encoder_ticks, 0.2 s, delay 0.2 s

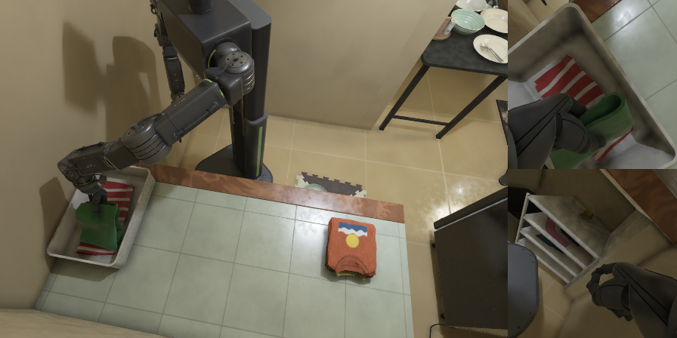R joints -7 40 -68 70 -98 -13 128, 181 -208 643, 0 0 -100, 74 67 0, 0, tips 28 66 79, 24 92 102, 4 34 54, -9 31 50, -19 31 46. L joints 88 13 -123 60 85 -64 -73, 628 179 991, 50 66 -55, 34 44 83, 9, tips 14 -28 106, 17 -50 106, 4 -49 106, -10 -57 102, -25 -78 91. Torso joints 876. Base. Camera 395 719 1909, -29 -36 -89, -81 58 2
1968,2505,1270,2846,934,1904,3503,0,28,66,79,24,92,102,4,34,54,-9,31,50,-19,31,46,3047,2194,648,2732,3011,1320,1212,9,14,-28,106,17,-50,106,4,-49,106,-10,-57,102,-25,-78,91,876,0,0,2048

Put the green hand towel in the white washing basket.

1968,2505,1271,2847,935,1904,3501,0,27,66,79,24,92,102,4,34,54,-9,31,50,-19,31,46,3036,2192,661,2735,2990,1314,1226,0,15,-36,103,17,-46,105,4,-45,105,-10,-57,102,-25,-78,91,876,0,0,2048
